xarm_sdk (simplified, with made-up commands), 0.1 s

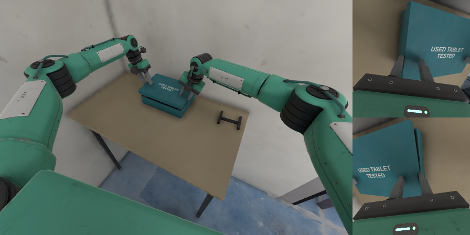R 714 156 908, 13 31 -94, -17 -93 -33, 36. L 756 387 912, -1 -34 -94, -21 -92 33, 37. Base. Head 17 48. Camera 132 26 1401, 64 20 -75, 29 -96 0
right.set_servo_cartesian([713.7, 156.0, 907.8, -160.8, -4.1, -11.8])
right.set_gripper_position(281)
left.set_servo_cartesian([756.1, 387.1, 912.0, 160.7, -3.8, -11.8])
left.set_gripper_position(290)
base.move(0.0, 0.0, 0.0)
head.move(17.2, 47.9)

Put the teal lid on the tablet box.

right.set_servo_cartesian([713.9, 159.8, 905.9, -160.5, -5.3, -11.9])
right.set_gripper_position(272)
left.set_servo_cartesian([755.7, 383.5, 909.4, 159.9, -5.0, -11.7])
left.set_gripper_position(281)
